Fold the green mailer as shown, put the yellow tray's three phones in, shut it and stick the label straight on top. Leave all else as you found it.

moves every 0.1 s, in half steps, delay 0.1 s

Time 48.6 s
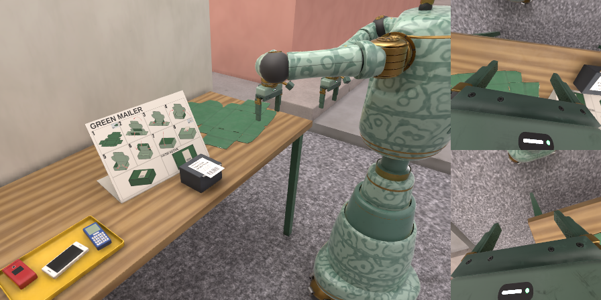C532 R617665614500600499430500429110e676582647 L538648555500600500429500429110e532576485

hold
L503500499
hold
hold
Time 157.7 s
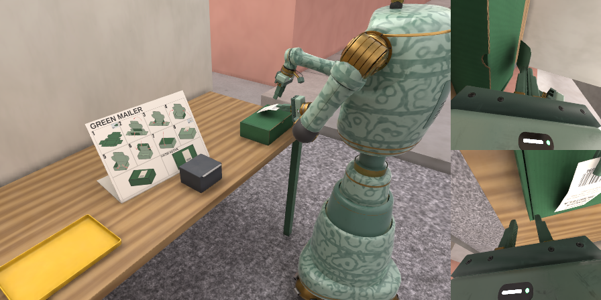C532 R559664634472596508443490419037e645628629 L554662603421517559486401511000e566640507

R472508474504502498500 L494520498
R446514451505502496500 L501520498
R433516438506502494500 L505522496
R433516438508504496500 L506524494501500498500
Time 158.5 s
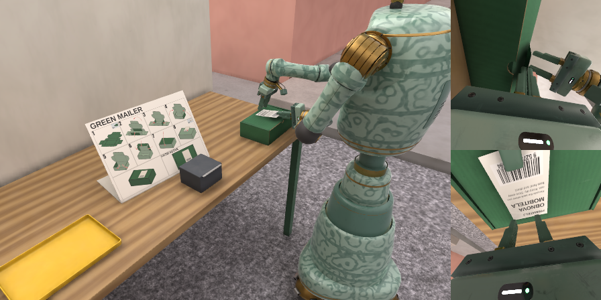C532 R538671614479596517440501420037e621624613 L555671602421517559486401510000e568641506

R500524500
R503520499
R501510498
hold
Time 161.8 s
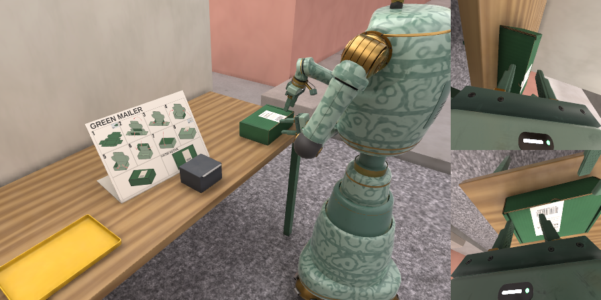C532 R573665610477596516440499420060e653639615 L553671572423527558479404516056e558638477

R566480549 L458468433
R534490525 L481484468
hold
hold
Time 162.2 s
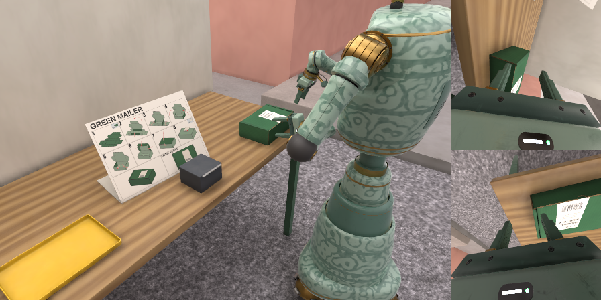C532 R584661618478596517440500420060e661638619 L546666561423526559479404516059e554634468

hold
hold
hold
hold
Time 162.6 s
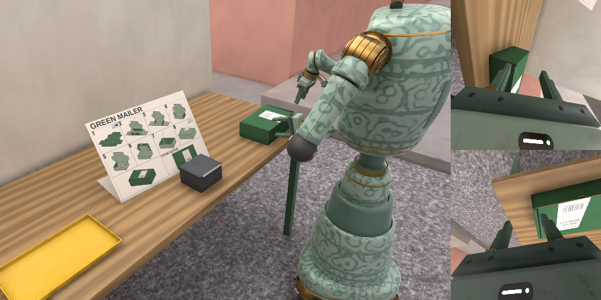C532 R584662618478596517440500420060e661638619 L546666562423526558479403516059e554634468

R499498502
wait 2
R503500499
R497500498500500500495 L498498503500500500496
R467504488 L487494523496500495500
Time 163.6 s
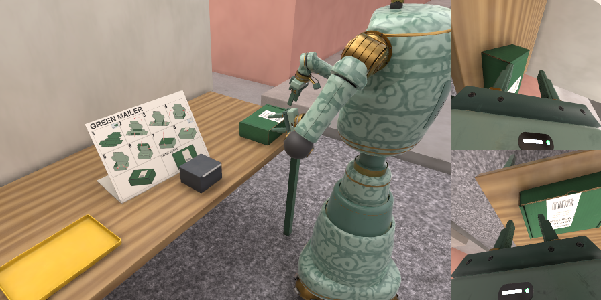C532 R570663613479596517440501420043e646637615 L541664571425535556472406521046e550633476

R420516472501500503495 L470494555489500488495e485496548
R421526478 L470502555490500486500e486494549
R425534486 L473510551492500487500e488494547
R445528492 L481512535494500491500e491494535
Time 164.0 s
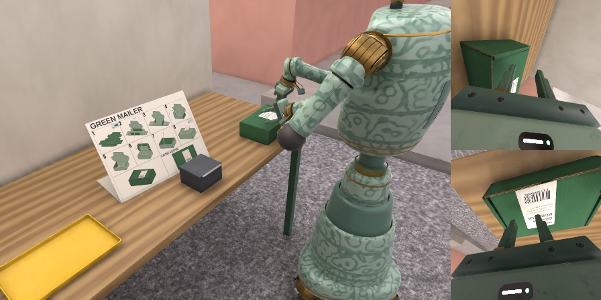C532 R553668608479596517440501420038e632632611 L534663583429546553463411527041e547632487

R469520496 L489512519496500495500
R488518497 L497518508
R498520499499500502497 L501524503
R500514500499500502497 L502518501
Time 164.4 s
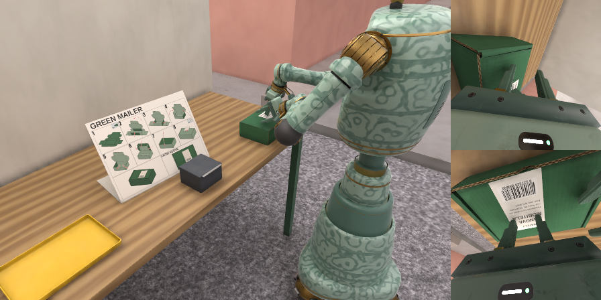C532 R547673607478596517440501420038e629631611 L532667587430550552460413530041e547632490

hold
L501506498
hold
hold
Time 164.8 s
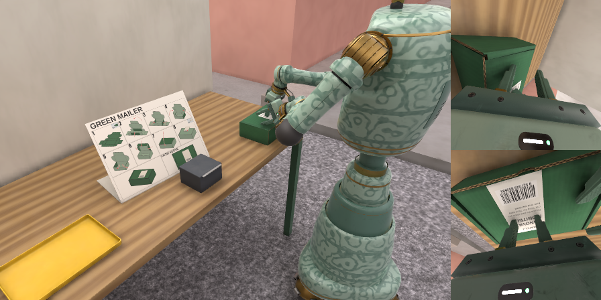C532 R547674607477596517440500420035e630631611 L532668587430549552460413529040e548632490

hold
R497504505 L501508498
R492504509
R488504511 L501510498
R485504512 L501510498
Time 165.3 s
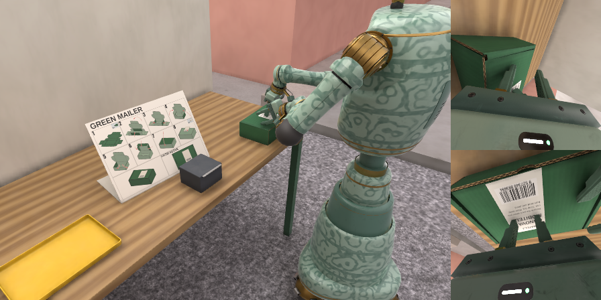C532 R546674608478596517440500420035e628630611 L532668587430549552461413529040e548632490

R485504512
R487504513
R492504509
hold
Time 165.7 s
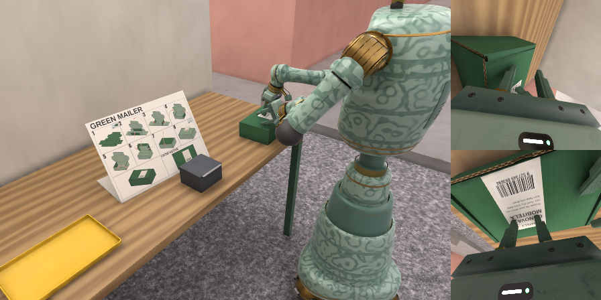C532 R543674610478596517440500420035e627629611 L532668587430549552461413529040e548632490

hold
hold
R500490500 L499490487
R507480493 L498472474497500498507
R531482475e524514500 L503468446
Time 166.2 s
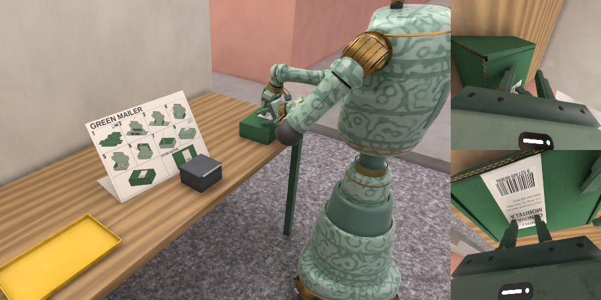C532 R543673610478596517440500420035e627629611 L532667585430550552460413529041e547632487

R558492457500498500500 L514478422500500500506
R568504449500496500500 L519486411500500500500
R564514452500496500500 L519488411500500500507e495482422
R540520469 L516486412
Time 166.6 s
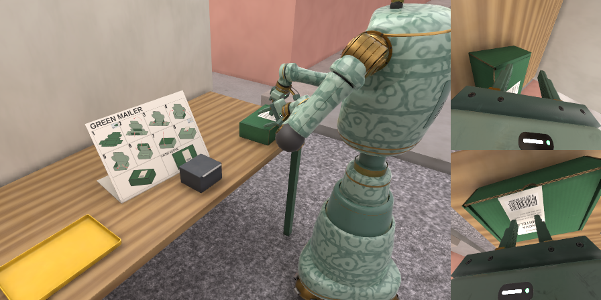C532 R555672601477596516441499419035e637636609 L535662569431550552460413530060e546629471

R514522490501498498500 L517488417
R503514499 L510492449
R502508501 L503498481
hold
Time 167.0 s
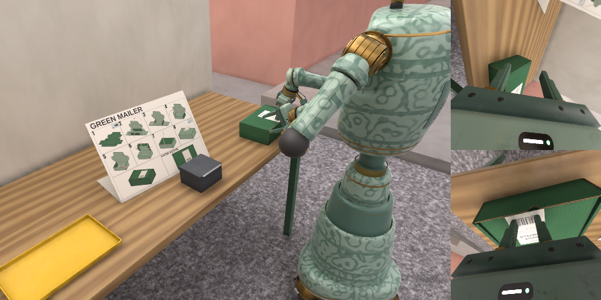C532 R558674599477596517442500418035e639637609 L537660556431550552460413530060e546625461

hold
hold
R502486501
R507466504498500499512
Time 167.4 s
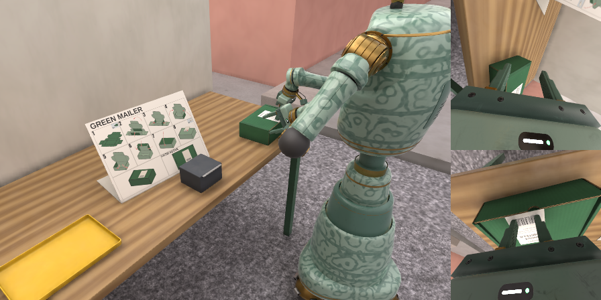C532 R558673599477596516442500418035e639637608 L537660556430550552460413530060e546625461

R533458527
R564462552500500500513e551506532
R580466568e566504542
R580466571501500498511e567502543
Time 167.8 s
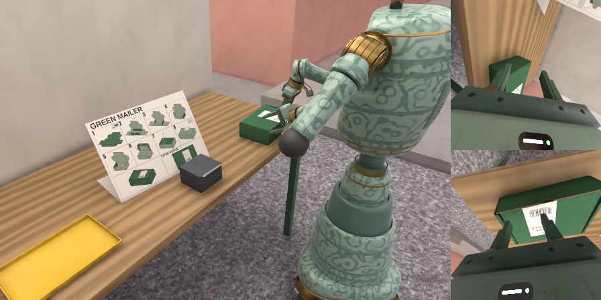C532 R569665608477596516442499418059e648638614 L537660556431550552460413530060e546625461

R581468569501500498500
R576470563
R547480541
R518492517
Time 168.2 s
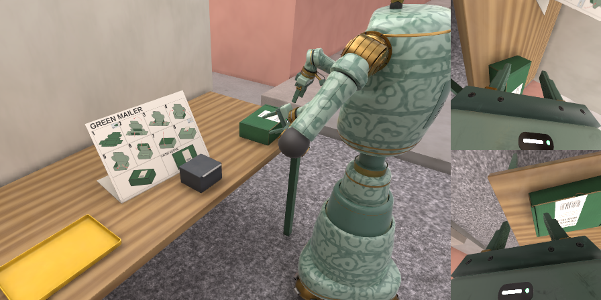C532 R583659621477596516442500418070e660637621 L537660556430550552460413530060e546625461

hold
hold
hold
hold
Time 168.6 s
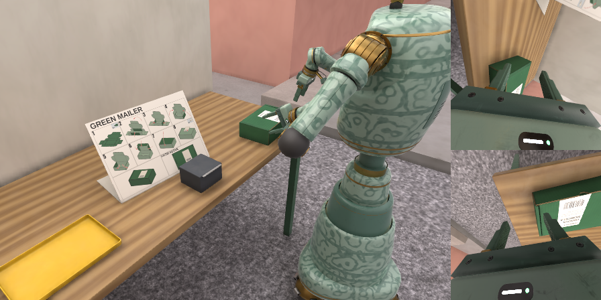C532 R583659621477596516442500418070e660637622 L537660556430550552460413530060e546625461

hold
hold
hold
hold
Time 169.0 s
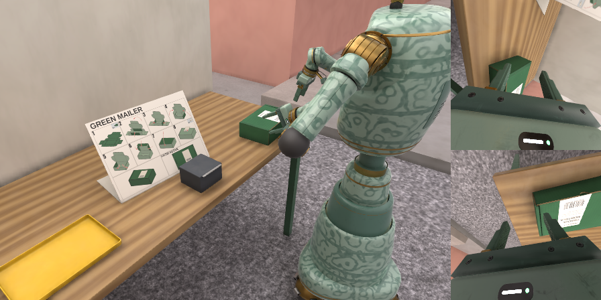C532 R583659621477596516442500418070e660637622 L537660556430550552460413530060e546625461

hold
hold
hold
hold
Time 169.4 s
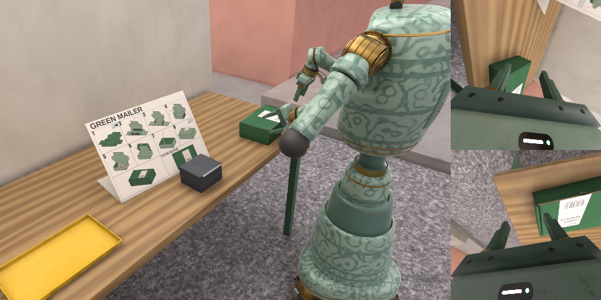C532 R583659621477596516442500418070e660637622 L537660556430550552460413530060e546625461

done
